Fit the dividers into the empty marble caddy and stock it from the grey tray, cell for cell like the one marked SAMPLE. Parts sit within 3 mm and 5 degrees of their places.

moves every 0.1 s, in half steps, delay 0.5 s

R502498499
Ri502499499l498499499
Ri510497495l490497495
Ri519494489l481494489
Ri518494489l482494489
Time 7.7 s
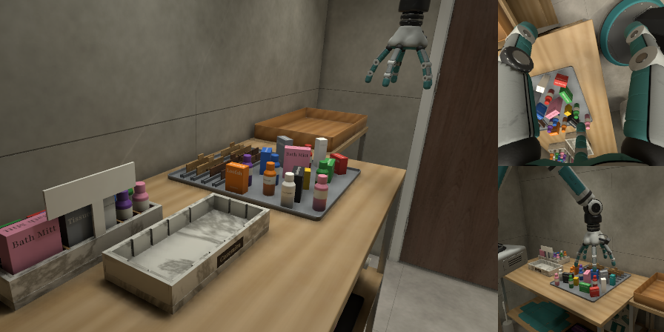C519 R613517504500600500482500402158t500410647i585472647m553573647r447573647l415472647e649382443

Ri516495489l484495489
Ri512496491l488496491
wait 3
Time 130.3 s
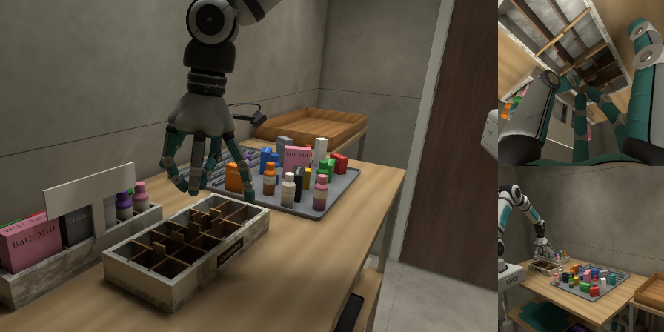C519 R481554378489599494450490414021t500481648i589471645m511515647r489514647l402468641e573434382

hold
hold
Rt500497499
R507498504t500505500i498501500m499499500r501499500l502501500
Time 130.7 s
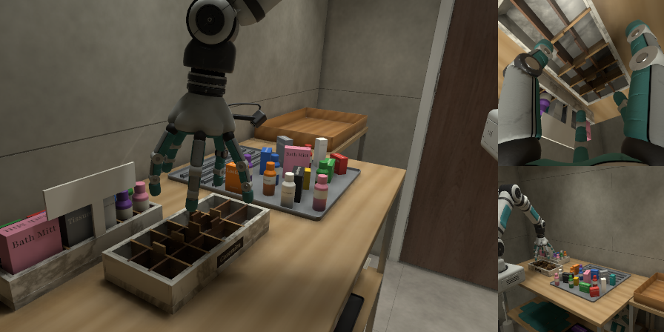C519 R481554378489599494450490414140t500420650i586472646m545563651r455563650l413472646e573434382

R521498514t500509500i495502500m497496500r503496500l505502500
R538500528500500498500t500512500i492503500m495493500r505493500l508502500
R560502546501502496500t500510500i491503500m494492500r506492500l509503500
R578506559503502497500t500507499i490503499m494492499r506492499l510503499
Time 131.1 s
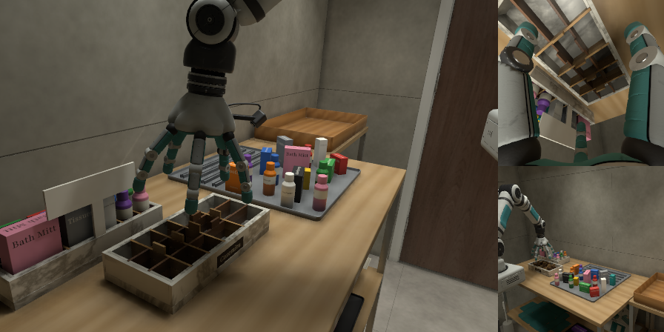C519 R481554378489599494450490414158t500410647i585472647m553572647r448572647l415472647e573434382

R590506568503502497500t500505499i490503499m494492499r506492499l510503499
R599506573501502494500t500504500i490503500m494492500r506491500l510503500
R601506575501502494500t500505500i490503500m494492500r506491500l510503500
R600508577503502495500t500506500i490503500m494491500r506491500l511503500
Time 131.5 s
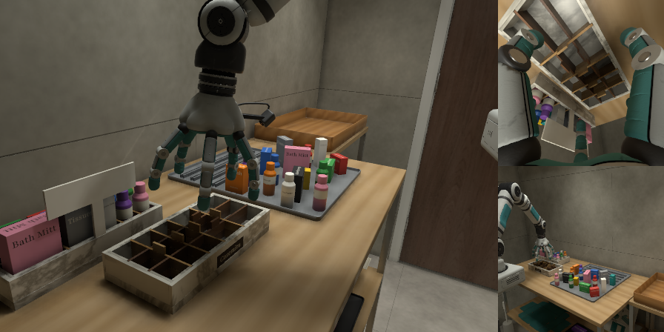C519 R489555384491599495449491414143t500422647i577475647m547565647r453565647l423475647e577431385

R600508577504504493500t500507500i489503500m494491500r507491500l511504500
R599508575504504493500t500508500i489504500m494491500r507491500l511504500
R595506572503502495500t500509500i489504500m493491500r507490500l511504500
R588506568503502495500t500509500i489504500m493491500r507490500l511504500
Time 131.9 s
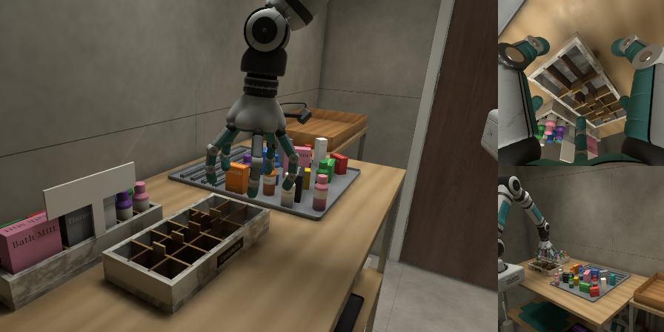C519 R509556400493600496448493415122t500429647i564479647m540555647r461554647l436479646e587423391

R574506556t500508500i489504500m493491500r507490500l511504500
R560504546503500497500t500509500i489503500m493490500r507491500l511503500
R545502534503500497500t500510500i489503500m493490500r507491500l511503500
R533502523t500510500i489503500m493490500r507491500l511503500
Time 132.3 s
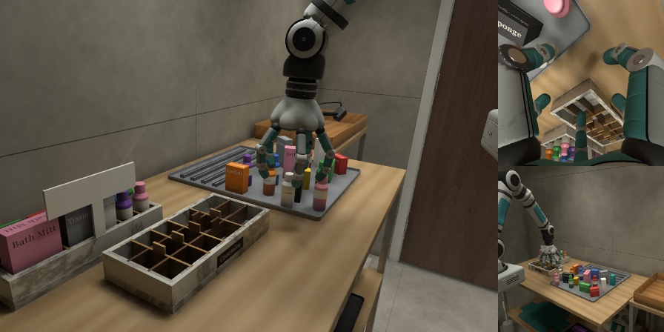C519 R531558416497600499446497416098t500438647i552483646m533544647r469544647l449484646e596418396

R517500513t500511500i489504500m493490500r507490500l511504500
Rt500511500i489504500m493490500r507490500l511504500
Rt500511500i493502500m496495500r503495500l505502500
Rt500511500i495502500m496495500r503496500l505501500
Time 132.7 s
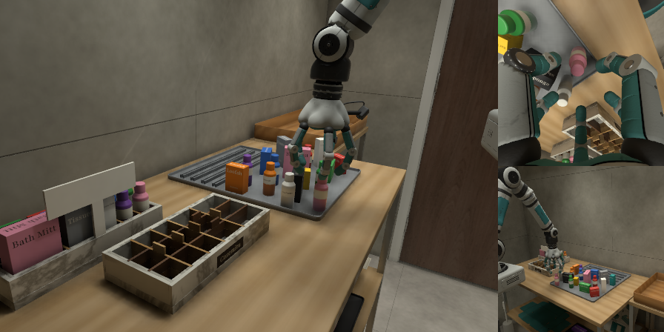C519 R544560427499600500445500417071t500450647i539487647m524533647r477532647l462488646e601417400

Rt500511500i496501500l504501500
Rt500501499i497501499m498497498r502497499l503501499
Rt500504498i491503497m495493496r505493497l509503497
Rt500503500i499500500m500499500r500499500l501500500
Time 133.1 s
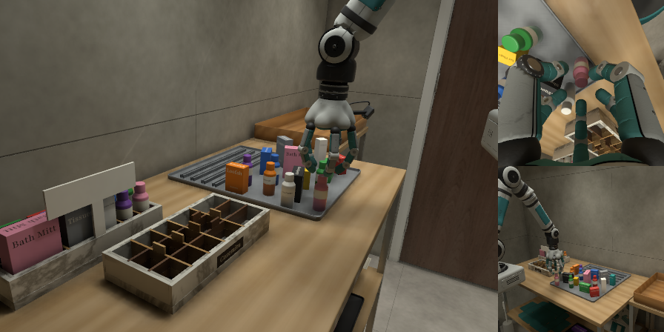C519 R546560428500600500445500417045t500464647i527491647m517523647r484522647l473492647e602416400

Rt500503501m501501501l499500501
Rt500503501r498503501
Rt500502499i496501498m497497498r503497498l504501498
Rt500501500i501500500m500501500r500501500l499500500
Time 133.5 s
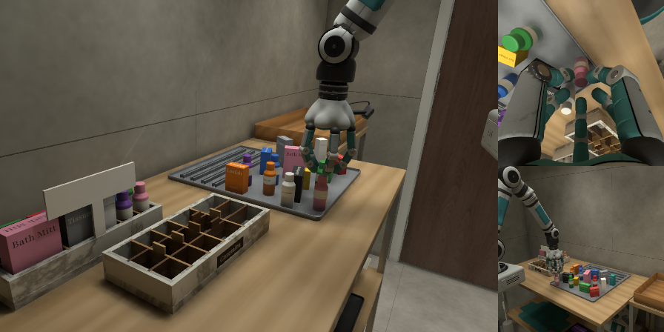C519 R546560428500600500445500417033t500471646i522493646m513518645r487518646l478493646e602416400

hold
hold
R502512500m501501501
R502528500
R502534500
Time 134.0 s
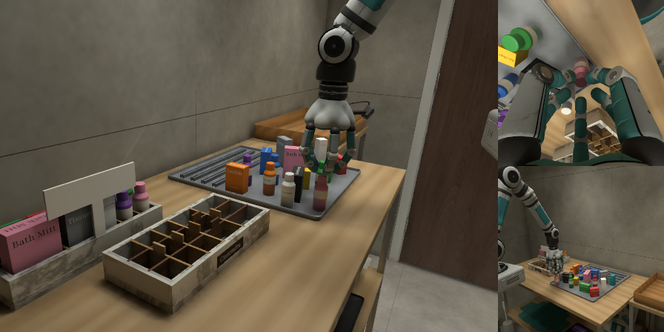C519 R546560428500600500445500417028t500476646i520493645m512517645r488517645l480493645e602416400

R502528500
R502518499
hold
hold
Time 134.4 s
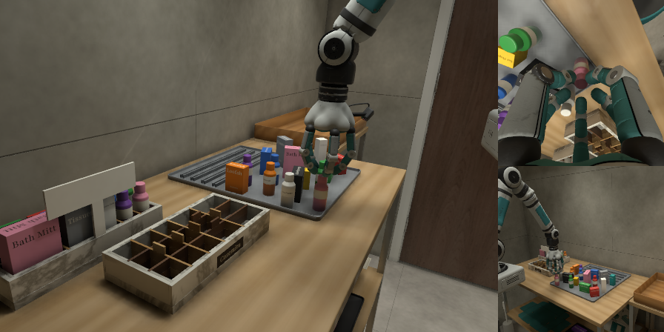C519 R546563428500600500445500417032t500475647i522493646m514519647r486519646l477493646e600418401

hold
Rt500501500m499499500r500499500
Rt500505500i496501500m497496500r502497500l504501500
Rm497496500r502496500
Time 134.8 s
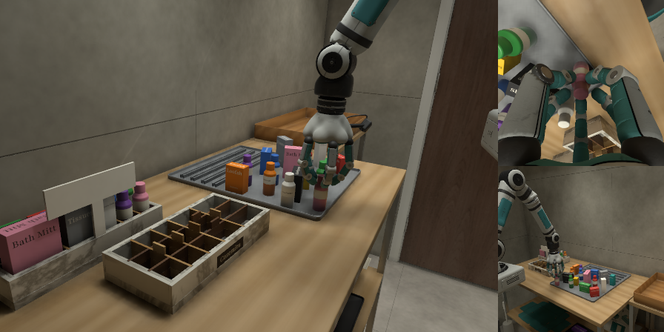C519 R546567428500600500445500417032t500475647i522493646m514519647r486519646l477493646e596420403

Rt500505500i496501500m497496500r503496500l504501500
Rt500505500i496501500m497495500r503496500l504501500
Rt500505500i496502500m497495500r503496500l504501500
Rt500505500i496502500m497495500r503496500l505501500
Rt500500499i495502500m499499499r501500500l505502500
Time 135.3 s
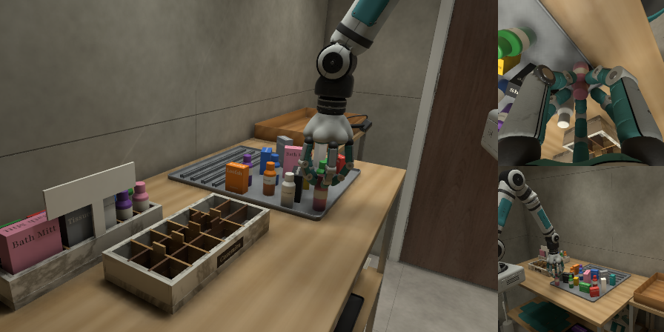C519 R546567428500600500445500417026t500479647i520493646m512517647r488517646l480493646e597420403

Rt500504498i497501498m497496497r502497498l503501498
Rt500510495i489503493m491488492r508489493l511504493
Rt500516492i482506488m487482487r512483488l518506488
Rt500517490i479507486m485479484r514481485l521507486
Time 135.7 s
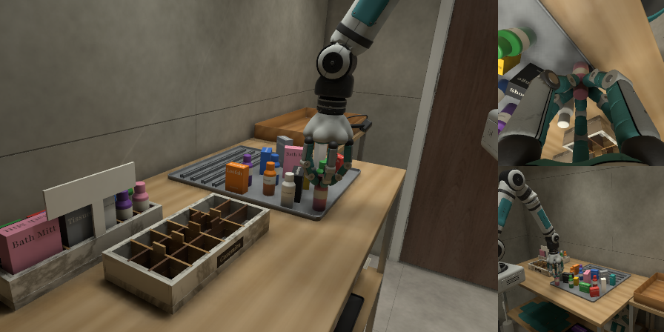C519 R546567428500600500445500417018t500483648i516495647m510513648r490514647l483494647e597419403

hold
Ri480506487
Rm486480485
hold
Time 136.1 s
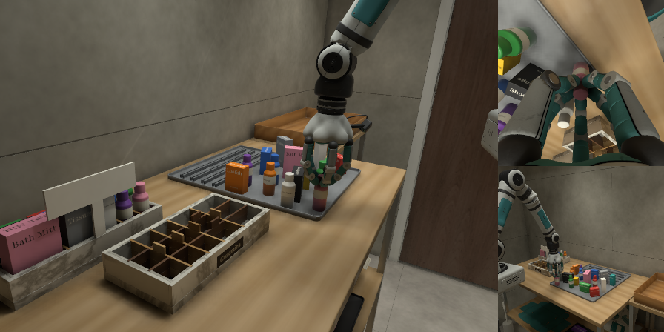C519 R546567428500600500445500417015t500484647i515495646m509512647r491513647l485495646e596420403

hold
R502484500
R502468500
R504454501
R504450501
R502466500
R502486500
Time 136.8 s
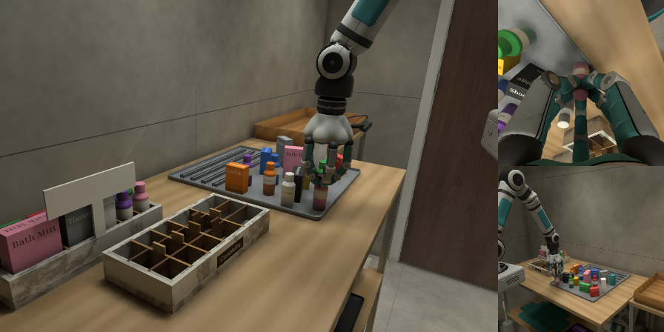C519 R546567428500600500445500417015t500485647i514496646m509512647r491512646l485495646e597419402

hold
hold
hold
hold
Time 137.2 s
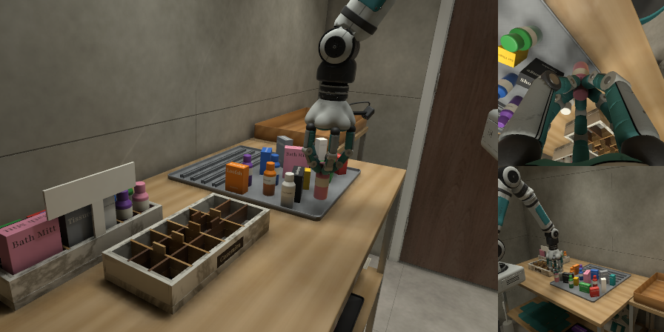C519 R546558428500600501445500417015t500485647i514496646m509512647r491512646l485495646e604415399

R502500500
hold
hold
hold
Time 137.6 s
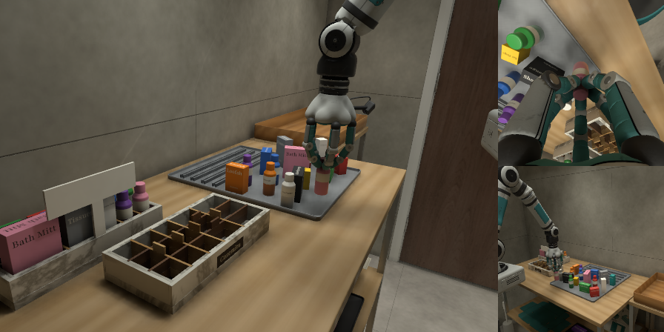C519 R546557428500600500445500417015t500485647i514496646m509512647r491512646l485495646e604415399

R486484488
R468472473
R443474455
R421484438
R407488429
R402486423
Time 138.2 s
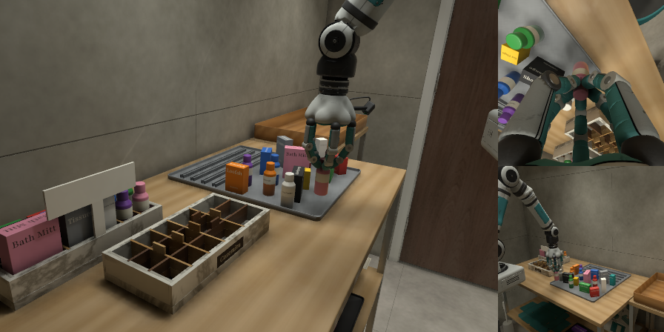C519 R546557428500600500445500417015t500485647i514496646m509512647r491512646l485495646e604415399

R402486423
R402486423
R402486423
R401486425i480505487m487480485r515482485l520508486
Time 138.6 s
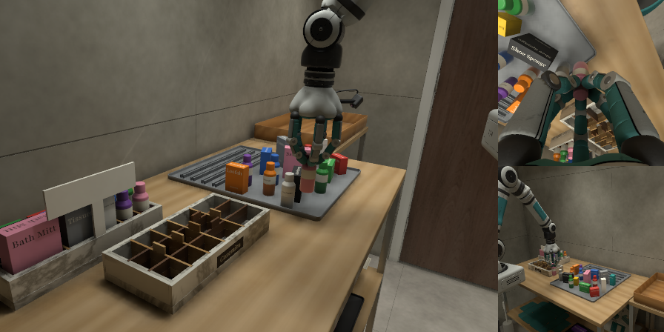C519 R531553417500600501445501417015t500485647i514496646m509512647r491512646l485495646e597417394

R401486425
R402484423
R402484423
R401486425
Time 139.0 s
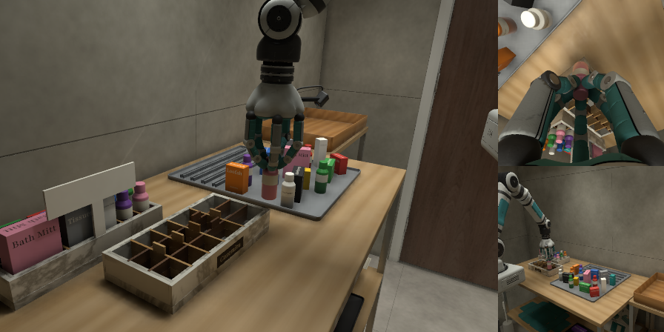C519 R509550399500600501445501417014t500485647i514496646m509512647r491512646l485495646e586424388

R405488428
R412488432
R426496442
R442508454
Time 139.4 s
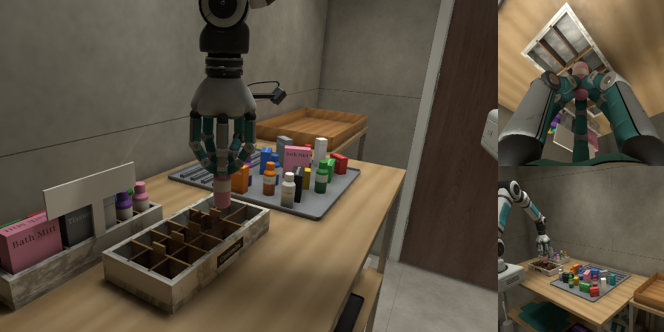C519 R487547382501600501445501417014t500485647i514495646m509512647r491513646l485495646e573434381

R463520474
R483526487
R497516497
hold
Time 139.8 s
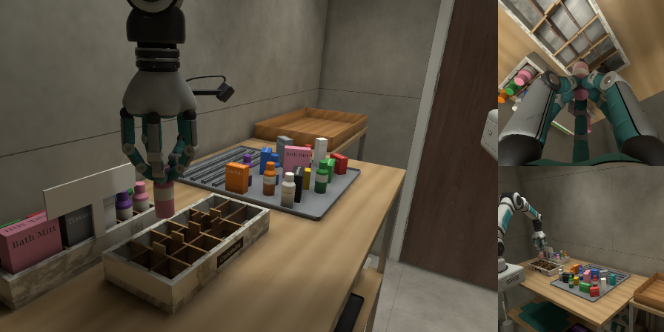C519 R466545367501600501445501417014t500485647i514495646m509512647r491513646l485495646e561451375

hold
hold
hold
hold
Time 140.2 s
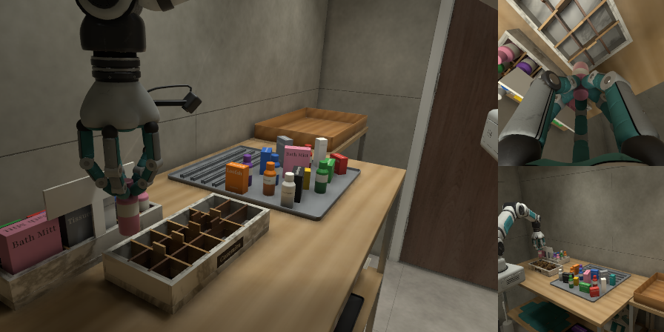C519 R459550361500600501445501417014t500485647i514495646m509512647r491513646l485495646e557460373

hold
hold
Ri481506487r514481485l520507487
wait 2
R502514500
R502536500499500498500
R503552503
R503556503
R504544501
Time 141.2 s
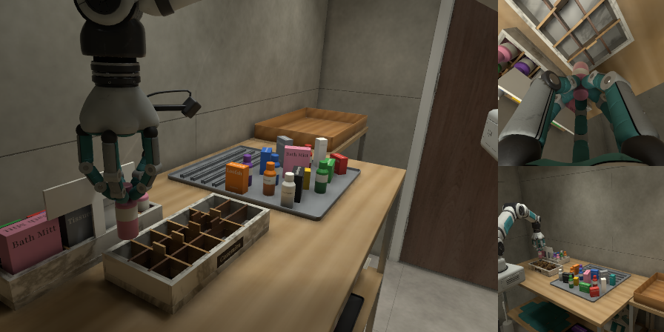C519 R459550361500600500445500417014t500485647i514495646m509512647r491512646l485495646e557460373

R504530501
R504514501
hold
hold
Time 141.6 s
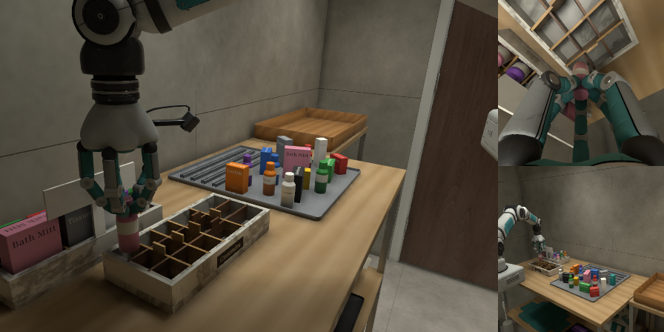C519 R458559361501600500445501417014t500485647i514495646m509512647r491512646l485495646e554465373

Rt500513493i485505491m489485489r511486490l515505491
Rt500504498i495502497m496495497r504495497l505502497
Rt500499500i501500500m501500500r500501500l499500500
hold
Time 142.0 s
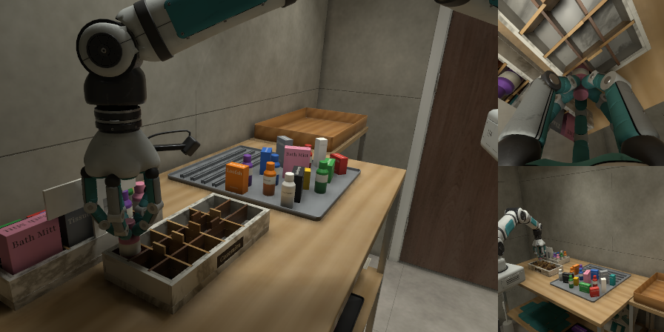C519 R459565361501600500445501417015t500485647i515496646m509512647r491513646l485495646e554467373

Rt500499500m500500499r500500499
Ri500500499m500501499r500500499l500500499
Rt500497499i502499499m501502499r498502499l497499499
Rt500496500i503499500m502503500r498503500l496499500
Rt500497500i503499500l497499500
Rt500499500m501501500l499500500
Rm501501500l501500500
Ri500500501l500500501
Ri500500501
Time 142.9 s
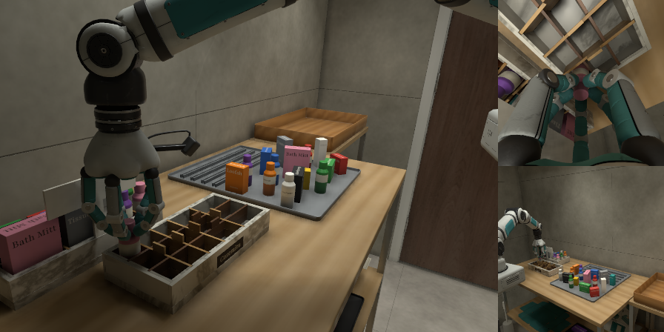C519 R459565361501600500445501417022t500480647i518494646m511515646r489515646l481494645e554467373

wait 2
R504484501t500497500i503499500m502502500r498502500l497499500
R504468501
R502456500m501502500
R507456506
R527470525
R552486548
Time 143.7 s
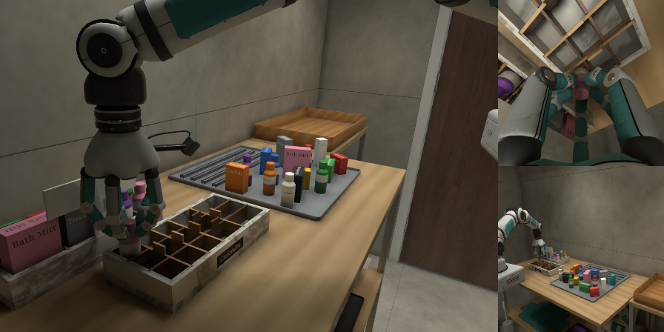C519 R459565361501600500445501417026t500479647i520494647m513517647r488517646l480493647e554467373

R573492570
R585492586
R592494592
R594494592
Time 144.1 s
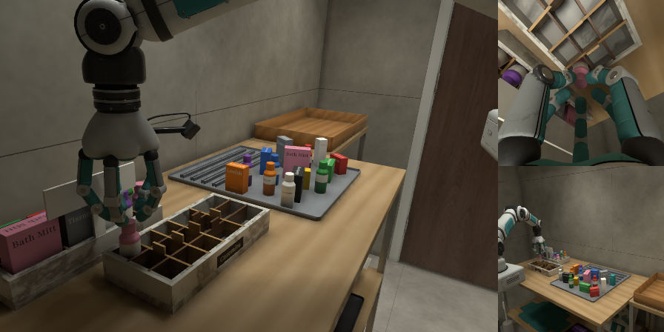C519 R459556362501600500445500417031t500476647i523493647m514519647r486519646l477493647e556460374

R596494593
R596494595
R594494594
R594494592
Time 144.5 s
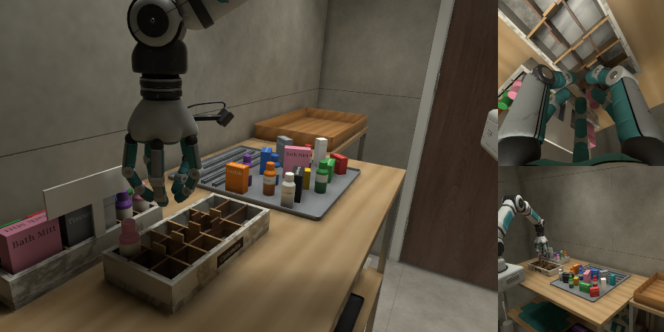C519 R475555378500600500445500417031t500476647i523493647m514519647r486519646l477493647e567442382

R594494592502502500500
R594494592
R596494593
R596496595
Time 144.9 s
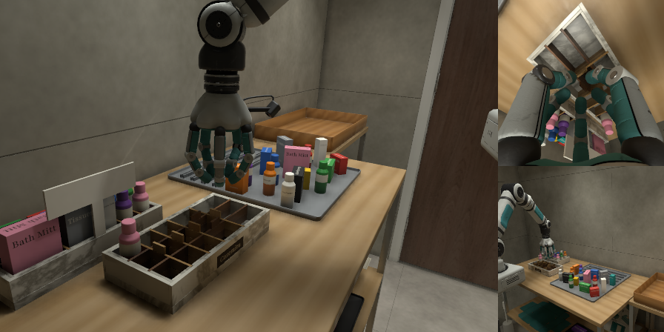C519 R496555398500600499445500417031t500476647i523493647m514519647r486519646l477493647e579430391

R594496594
R592494592
R591494589
R586496584
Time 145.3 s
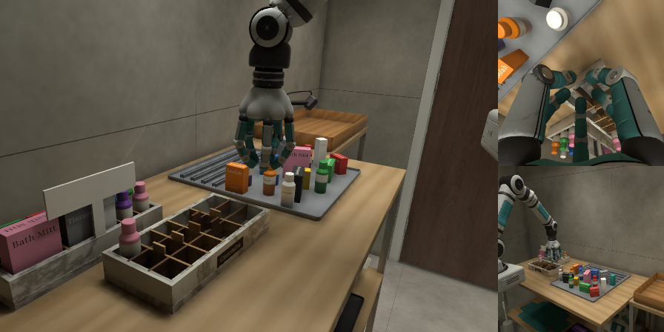C519 R516554419500600500444500417031t500476647i523493647m514519647r486519646l477493647e591422398

R572506572
R557514558
R534524536
R518528517
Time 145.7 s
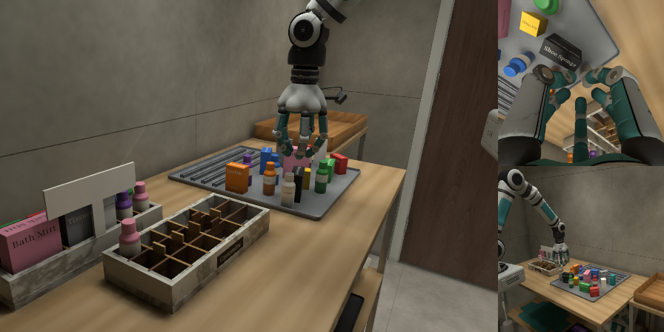C519 R536553439500600500444500417031t500476647i523493647m514519647r486519646l477493647e601418404

R507520506
hold
R502498499
hold
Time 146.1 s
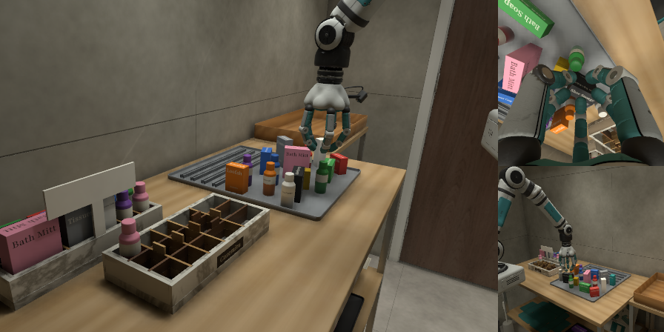C519 R551555453500600500444500417031t500476647i523493647m514519647r486519646l477493647e604418410

hold
hold
R500500498
hold
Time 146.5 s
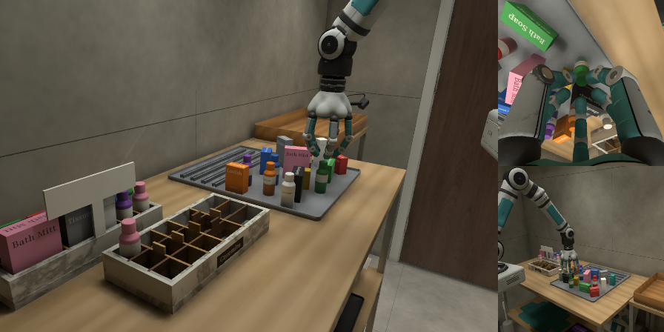C519 R552559455500600500444500417031t500476647i523493647m514519647r486519646l477493647e603419411

hold
hold
R502518500
R502536499
R500538500
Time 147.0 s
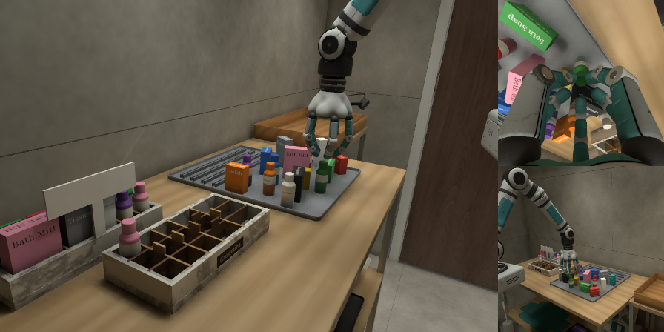C519 R552559454500600500444500417031t500476647i523493647m514519647r486519646l477493647e603419411

R500530500
R502518499
hold
R502498500
hold
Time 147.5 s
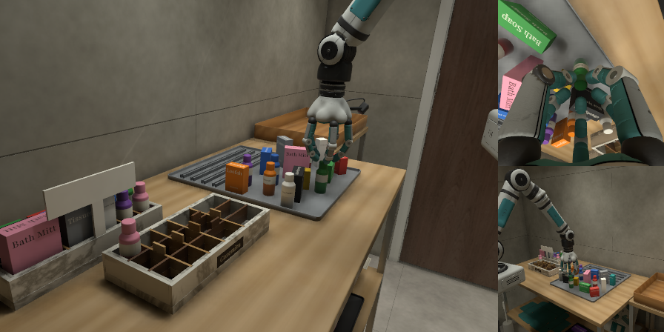C519 R552564454501600500444500417031t500476647i523493647m514519647r486519646l477493647e600422414

Rt500502500i498500500m499498500r501499500l502501500
Rt500505500i495501500m497496500r503497500l505502500
Rt500505500m497496500
Rt500505500i495502500m497496500r503496500l505502500
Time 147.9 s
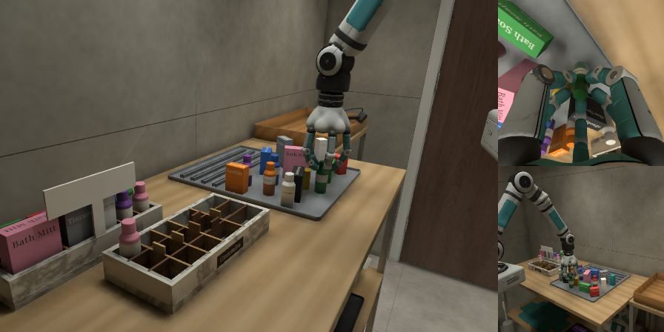C519 R552567454500600500444500417031t500476647i523493647m514519647r486519646l477493647e598423415

Rt500505500i495502500m497495500r503496500l505501500
Rt500505500i495502500m497495500r503496500l505501500
Rt500501500i494502500m499499500r503496500l506502500
Rt500504498i494502497m496495496r503496497l506502497
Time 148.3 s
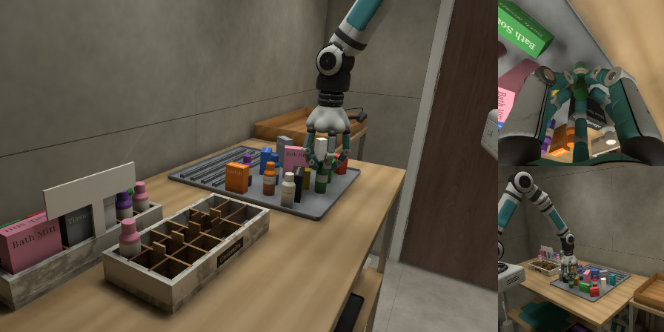C519 R552567454500600500444500417024t500480647i519493647m512516647r488517646l480494647e598423415

Rt500510494i486505491m491487491r508489492l514504491
Rt500516490i479507485m486481485r512483486l521507485
Rt500516490i478507485m486481485r513482486l522507485
hold
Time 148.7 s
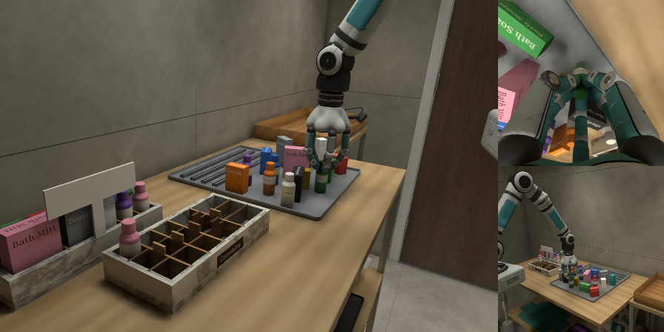C519 R552567454500600500444500417018t500483648i516495648m510514648r490514647l484495648e598423415

hold
R502484499
R502468500
R502454500
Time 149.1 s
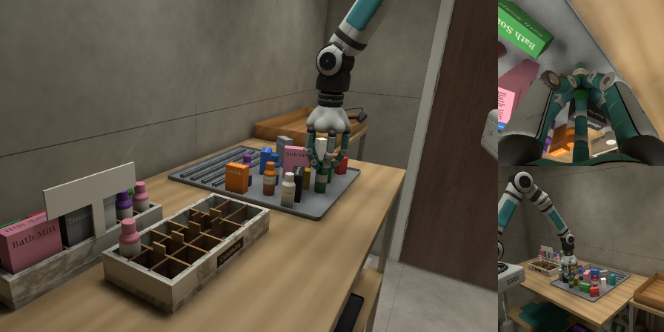C519 R552567454500600500444500417015t500485646i514495647m509513647r491513646l485495646e598423415

R502448499
R502466499
R502488500
hold
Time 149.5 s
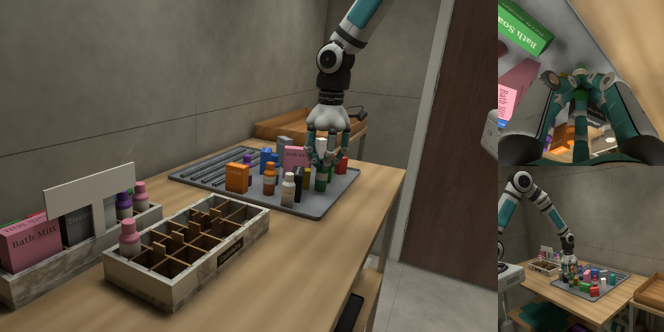C519 R552564454500600500444500417015t500485646i514495647m509513646r491513646l485495646e600421414

hold
R499474496
R493448488
R475436467500502500500
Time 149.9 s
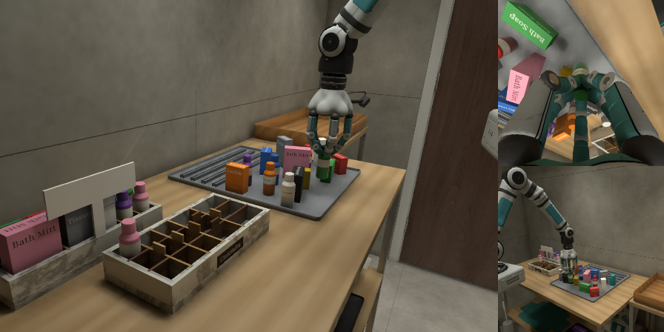C519 R552557454500600500444500417015t500485646i514495647m509513646r491513646l485495646e604419411

R454438445500504500500
R436454426500506500500
R425474413498508500500
R423490406498508501500
